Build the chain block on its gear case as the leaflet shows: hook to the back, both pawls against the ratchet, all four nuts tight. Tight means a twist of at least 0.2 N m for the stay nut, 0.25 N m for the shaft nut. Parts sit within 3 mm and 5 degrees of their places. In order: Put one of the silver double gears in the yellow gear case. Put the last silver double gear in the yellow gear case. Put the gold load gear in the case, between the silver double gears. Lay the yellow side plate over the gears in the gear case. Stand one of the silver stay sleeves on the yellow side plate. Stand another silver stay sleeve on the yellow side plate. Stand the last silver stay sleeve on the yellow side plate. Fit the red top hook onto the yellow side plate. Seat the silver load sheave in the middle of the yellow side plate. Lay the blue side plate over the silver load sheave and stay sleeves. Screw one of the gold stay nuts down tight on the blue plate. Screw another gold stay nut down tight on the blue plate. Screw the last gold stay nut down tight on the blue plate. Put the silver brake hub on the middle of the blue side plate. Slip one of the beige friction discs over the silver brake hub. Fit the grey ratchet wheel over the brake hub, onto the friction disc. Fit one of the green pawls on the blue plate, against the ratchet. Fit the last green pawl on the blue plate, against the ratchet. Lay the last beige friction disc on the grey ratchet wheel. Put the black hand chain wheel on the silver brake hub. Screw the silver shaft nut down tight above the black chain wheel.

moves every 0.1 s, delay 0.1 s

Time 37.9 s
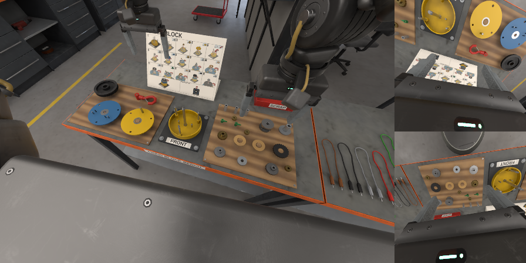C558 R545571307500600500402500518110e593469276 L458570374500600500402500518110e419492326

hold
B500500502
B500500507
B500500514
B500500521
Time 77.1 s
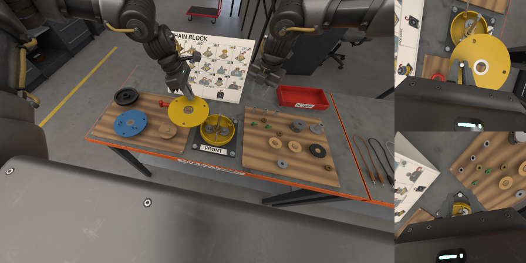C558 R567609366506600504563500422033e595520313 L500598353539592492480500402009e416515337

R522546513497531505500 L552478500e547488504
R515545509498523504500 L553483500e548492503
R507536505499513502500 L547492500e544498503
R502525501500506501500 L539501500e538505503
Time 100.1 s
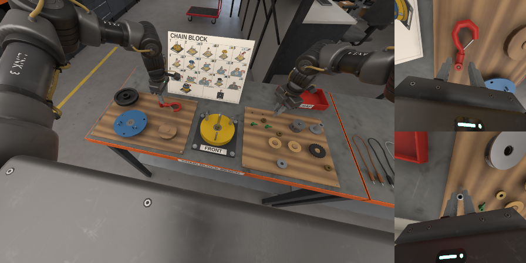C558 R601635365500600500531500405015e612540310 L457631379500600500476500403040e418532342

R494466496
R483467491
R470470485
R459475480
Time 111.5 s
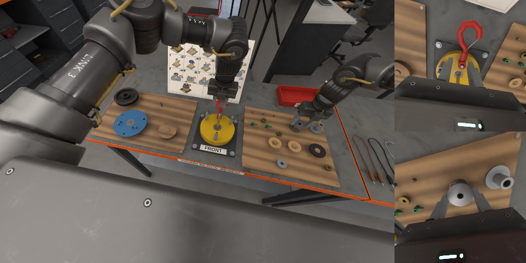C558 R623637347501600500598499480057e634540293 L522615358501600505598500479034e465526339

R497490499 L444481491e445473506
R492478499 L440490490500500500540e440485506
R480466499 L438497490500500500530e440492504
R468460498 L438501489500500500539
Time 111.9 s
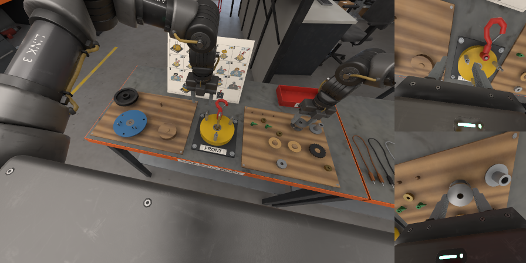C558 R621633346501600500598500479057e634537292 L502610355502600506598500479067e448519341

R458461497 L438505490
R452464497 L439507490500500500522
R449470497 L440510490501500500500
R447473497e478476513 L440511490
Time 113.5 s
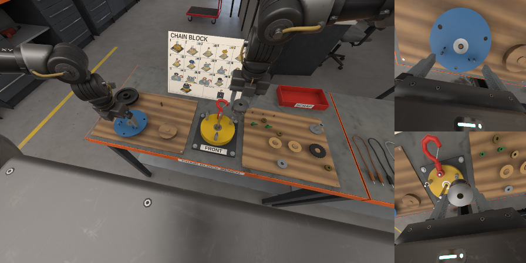C558 R536597340501600500598499479057e587509312 L417628340502600508598499479110e366535310

R462500497
R475503498
R488503499
hold
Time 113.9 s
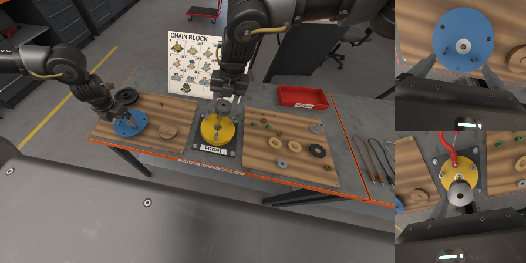C558 R524598339501600500598499479057e577510314 L417629340502600508598500479110e366535310

hold
hold
hold
hold
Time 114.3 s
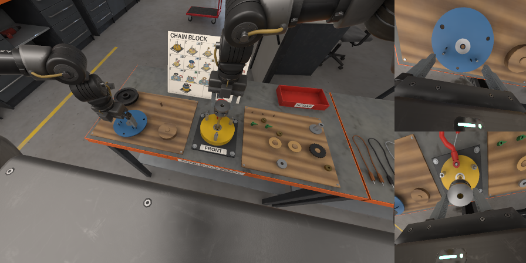C558 R524598340501600500598499479057e577510314 L417629340502600508598500479110e366535310

hold
R501498500
hold
hold
hold
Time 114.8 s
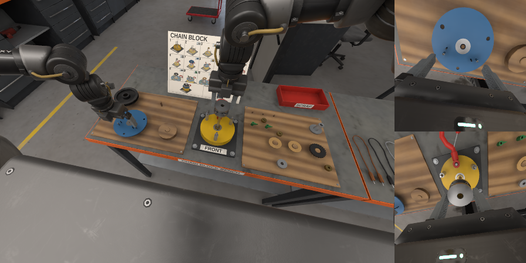C558 R524598340501600500598499480057e577510314 L417629340502600508598500479110e366535310

R500503500
R500508500
R501512500
R500513500
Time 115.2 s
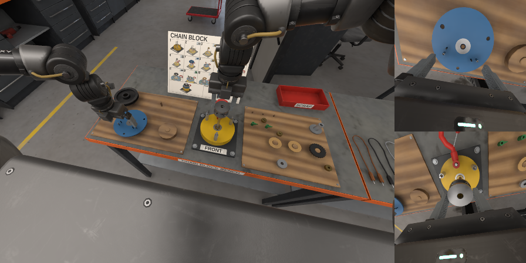C558 R524601340501600500598499479057e577512315 L417629340502600508598500479110e366535310

R500518500500500501500e500510504
R500524499e499514505
R501532499e498521507 Le501496500
R500537499e497526508
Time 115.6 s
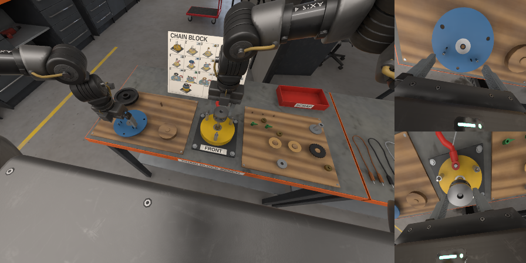C558 R524609340500600500598500479057e577516316 L417629340502600508598500479110e366535310

R500537500e496527508 L501499500501500500500
R500531500e497523506
R500523499e497517504
R500515499e499510502
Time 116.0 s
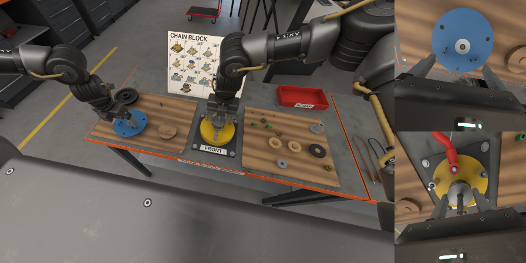C558 R524623340500600500598500479057e576526319 L417629340502600509598500479110e366534310

R500507499
hold
hold
R500501499500500500513 L500510499
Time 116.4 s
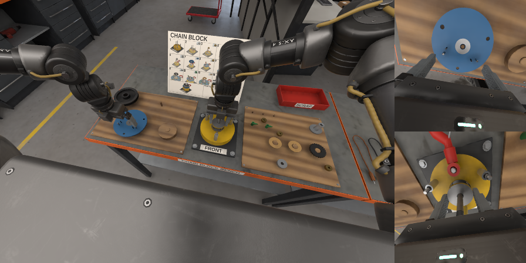C558 R524626340500600500598500479057e575529320 L417628340502600509598500479110e366534310

L500520499
L499525499e500520503
L500521500500500500470
L500513500
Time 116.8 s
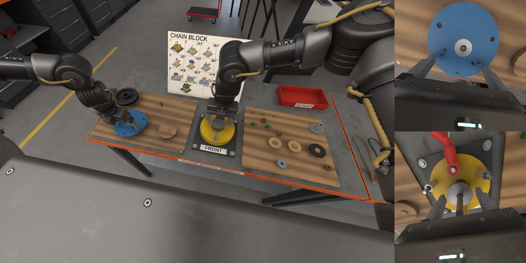C558 R524627340500600500598500479070e575529320 L417637340502600508598500479110e366540311

R501499500 L500505500500500500500
hold
hold
hold
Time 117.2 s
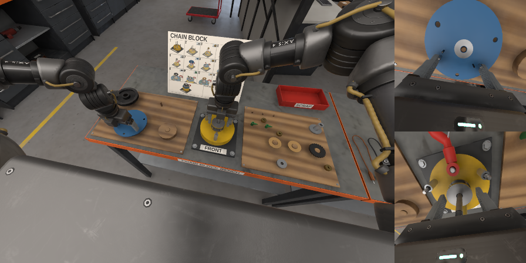C558 R524627340500600500598500479070e575529320 L417638340502600508598500479096e366541312

R499498500
R500490500
R500478500
R501463501500496500500
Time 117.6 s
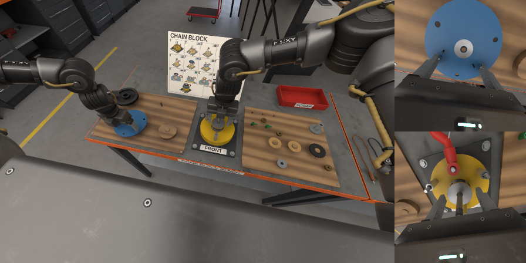C558 R524624340500600500598500479070e575528320 L417638340502600508598500479096e366541312

R504453502500492500497
R512450503500487500500
R521455505499484500500 L500499500
R533469509499481499492 L500490500
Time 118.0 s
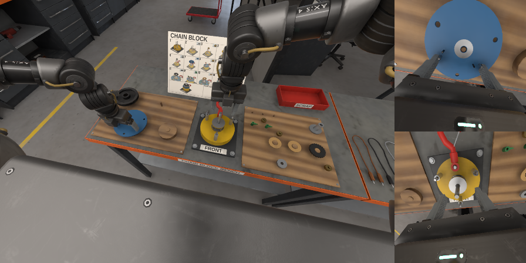C558 R528606341500600501600500492067e579516316 L417638340502600508598500479096e367541312

R542485512499479499481 L501478500
R549503512500476500500e531494490 L507468500
R552515511500473500494 L518465498
R552525511500471500500 L533464497
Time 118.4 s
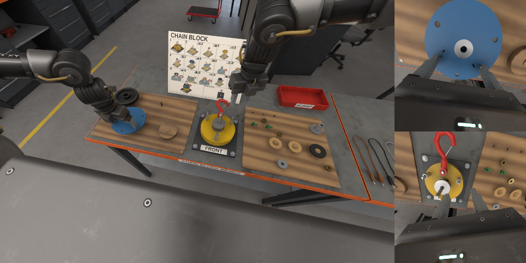C558 R544602345500600500597500523043e590509311 L419630340502600507598500480096e367538311

R549531512500471500500 L545466497
R547535512500472500500 L552471497
R546537512501473500500 L555476496e546475532
R544538510501475500500e525531499 L556478495e551476531
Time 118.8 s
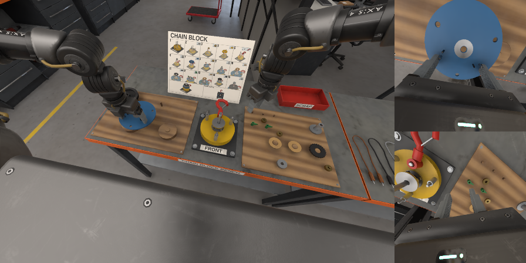C558 R563615350500600499581500558042e599515310 L435619339501600508598500480096e377530320

R542538509501477500500e526538499 L556479494e553477527
R539538508500481500500e521537499 L557480494e555479524
R535536508500485500500e517535499 L557482495e557481520
R526527507500490500500e512526499 L556483496e557481515
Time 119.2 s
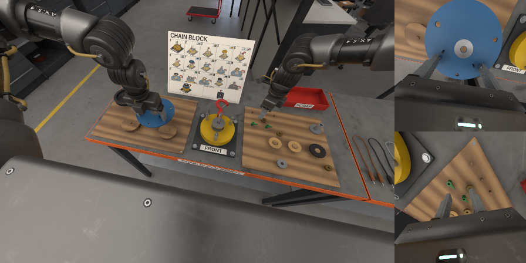C558 R579630355500600500561500579042e608528310 L458612337501600508598500480096e398521332

R518518504501494500500 L556484495
R508508501 L556484494
R503502499 L556485494
L557486494
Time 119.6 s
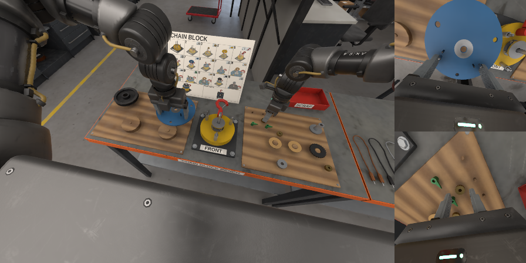C558 R585636356500600500555500584042e612535309 L480606335501600507598500480096e421515338

L557488494e559483496
L558489495e559479490
R500500500 L557490495502500500500e556484489
L554492494e552493489
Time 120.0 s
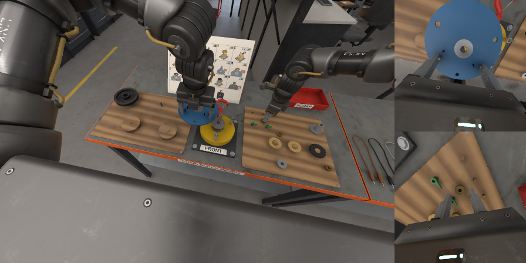C558 R586637356500600500555500584042e612535309 L505602333501600507598501480096e449508336

L549494495e546498490
L537499497e535502492
L524502498e523504495
L511502499e510503498
